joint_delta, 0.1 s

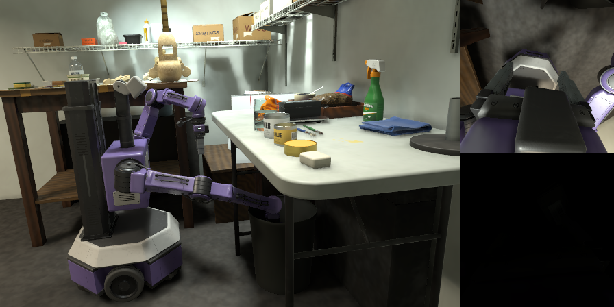R joints 82 12 54 29 96 78 -84, 658 -249 158, -1 -4 -100, 97 -25 0, 94. L joints 160 10 56 95 7 -98 87, 381 0 590, 0 0 -100, 0 -100 0, 94. Torso joints 138. Camera 258 -1555 952, 16 96 -24, 98 -18 -4

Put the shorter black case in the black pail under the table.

R578599543640529486512500
